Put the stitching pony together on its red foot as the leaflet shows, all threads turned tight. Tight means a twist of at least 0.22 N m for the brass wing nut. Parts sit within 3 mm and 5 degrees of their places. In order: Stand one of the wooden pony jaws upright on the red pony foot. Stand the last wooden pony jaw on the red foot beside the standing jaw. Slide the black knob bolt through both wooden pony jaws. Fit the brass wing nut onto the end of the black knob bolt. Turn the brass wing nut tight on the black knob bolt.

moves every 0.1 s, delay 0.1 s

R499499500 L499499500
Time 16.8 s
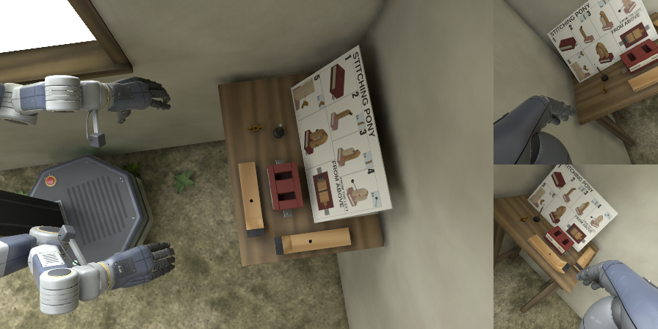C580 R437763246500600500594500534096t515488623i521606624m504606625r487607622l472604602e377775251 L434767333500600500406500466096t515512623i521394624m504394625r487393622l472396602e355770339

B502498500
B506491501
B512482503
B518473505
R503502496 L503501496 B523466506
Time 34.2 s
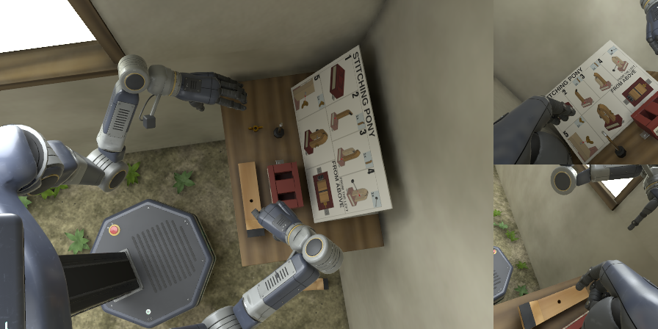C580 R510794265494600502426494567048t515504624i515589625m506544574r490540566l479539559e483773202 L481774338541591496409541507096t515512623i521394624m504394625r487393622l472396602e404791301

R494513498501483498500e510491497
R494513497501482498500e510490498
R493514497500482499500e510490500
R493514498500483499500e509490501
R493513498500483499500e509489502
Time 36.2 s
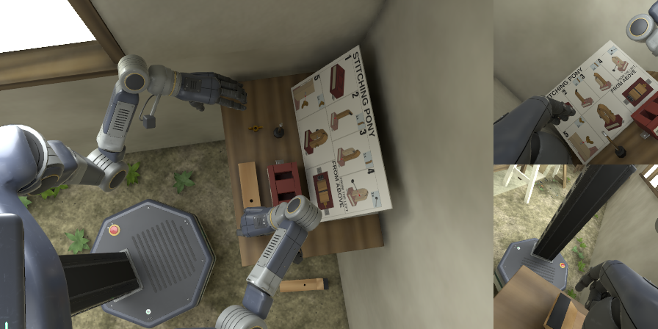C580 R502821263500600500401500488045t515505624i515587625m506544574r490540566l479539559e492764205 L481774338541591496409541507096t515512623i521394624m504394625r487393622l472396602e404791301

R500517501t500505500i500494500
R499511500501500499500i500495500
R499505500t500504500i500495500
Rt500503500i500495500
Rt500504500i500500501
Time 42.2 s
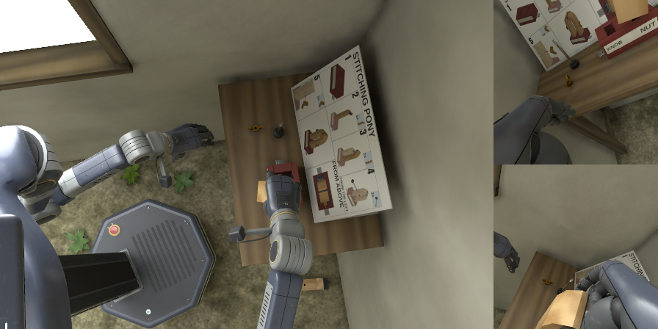C580 R509764283487598514512488599028t515517624i515575625m506545563r490543556l478542551e505727174 L457821320501600500409501458096t515512623i521394624m504394625r487393622l472396602e363787278

R505496506500518502500e502484502
R505496506500518503500e502486504
R505496506500518503500e503485508
R506495506500518502500e503486509 Le502502501
R506495506500518502500
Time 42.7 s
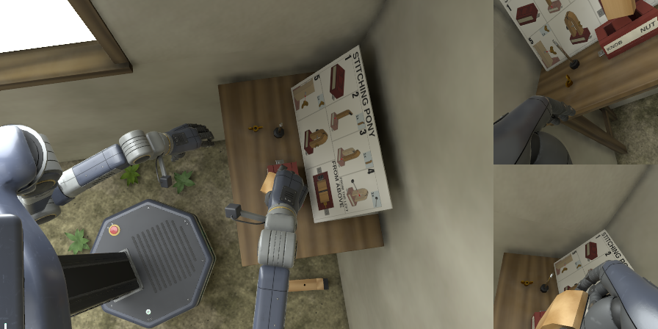C580 R513762287488598518545489589028t515517624i515575625m506545563r490543556l478542551e506719176 L457821320501600500409501458096t515512623i521394624m504394625r487393622l472396602e363787278

R505495507500518502500
R505496506499518502500
R505496506499518502500
R506496506500519502500
R506496506500519502500e502492517
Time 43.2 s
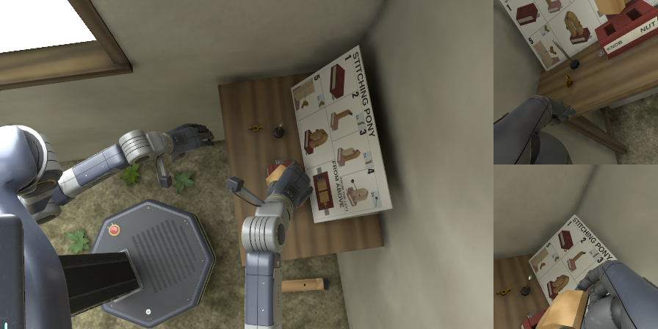C580 R517760291491597521573492568028t515517624i515575625m506545563r490543556l478542551e507714183 L457821320501600500409501458096t515512623i521394624m504394625r487393622l472396602e363787278

R505496507500518502500e501489521
R505496507500518502500
R505495506500518502500
R505495506500517503500
R505497506500516502500
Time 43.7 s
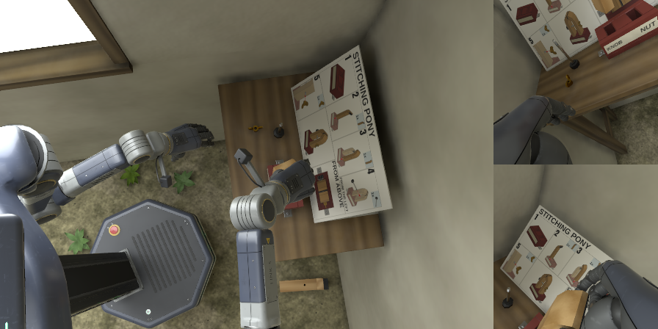C580 R521759295494597523592496538028t515517624i515575625m506545563r490543556l478542551e508710193 L457821320501600500409501458096t515512623i521394624m504394625r487393622l472396602e363787278

R504499505500515501500
R503502503500511501500e499498515
R502505502500507501500
R500508500499504500500
R499511500
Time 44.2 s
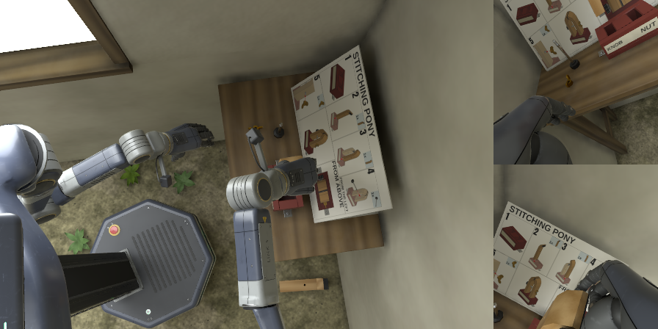C580 R524759297497597524599499515028t515517624i515575625m506545563r490543556l478542551e508709202 L457821320501600500409501458096t515512623i521394624m504394625r487393622l472396602e363786278

R499511500
R499509499
R499506499501500500500
R499504499
hold
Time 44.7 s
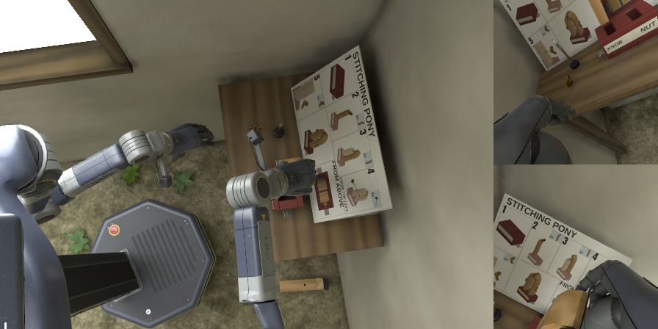C580 R524765298497597524599499514028t515517624i515575625m506545563r490543556l478542551e508712203 L457821320501600500409501458096t515512623i521394624m504394625r487393622l472396602e363786278

hold
R499499499
hold
hold
hold
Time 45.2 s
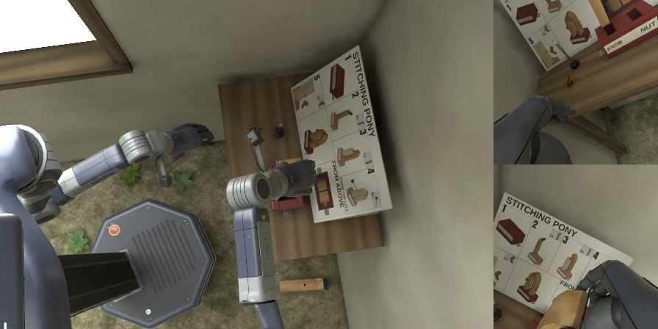C580 R524766297497597524599499514028t515517624i515575625m506545563r490543556l478542551e508713203 L457821320501600500409501458096t515512623i521394624m504394625r487393622l472396602e363786278

L499499499
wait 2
R499500499
R498502498e500497498
R498505497
R499506497
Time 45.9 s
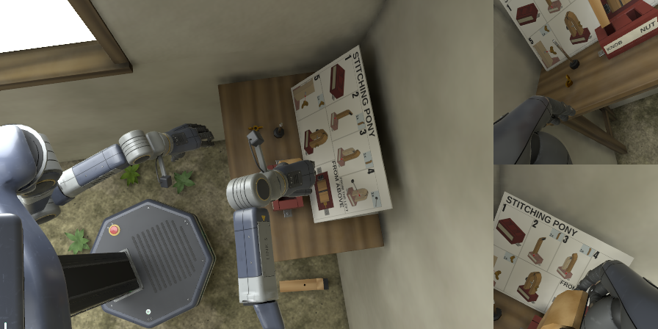C580 R524766297497597524599499514028t515517624i515575625m506545563r490543556l478542551e508712203 L457821320501600500409501458096t515512623i521394624m504394625r487393622l472396602e363786278

R499507498
R499508499
R498508500
R498508500
R499508499
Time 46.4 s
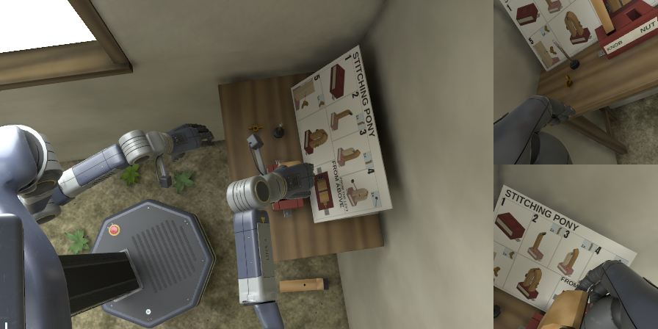C580 R524771297497597524599499514028t515517624i515575625m506545563r490543556l478542551e508715202 L457821320501600500409501458096t515512623i521394624m504394625r487393622l472396602e363787278

R499507499
hold
hold
R499499499
hold
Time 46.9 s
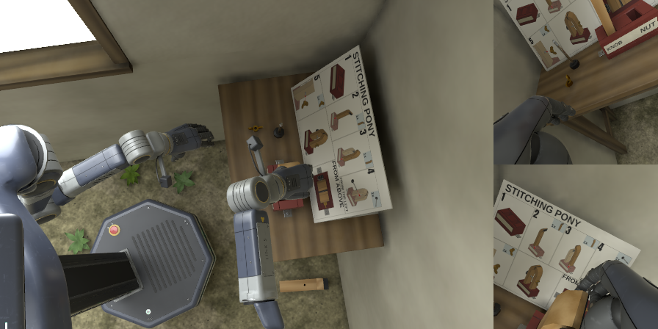C580 R524774297497597524599499514028t515517624i515575625m506545563r490543556l478542551e508717202 L457821320501600500409501458096t515512623i521394624m504394625r487393622l472396602e363787278

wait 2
R499500501499499500500
R499503502
R499508501
R499513500499500500500
R499514500e499506505
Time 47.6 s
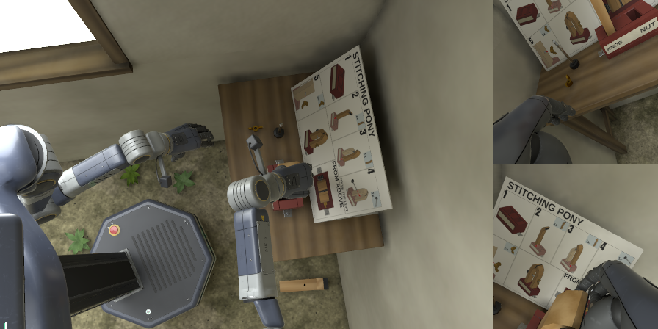C580 R524776297497597523599499515028t515517624i515575625m506545563r490543556l478542551e508718203 L457821320501600500409501458096t515512623i521394624m504394625r487393622l472396602e363787278

R499513500e500504502 Le502501500
R499510499e500504500
R499505499
hold
hold
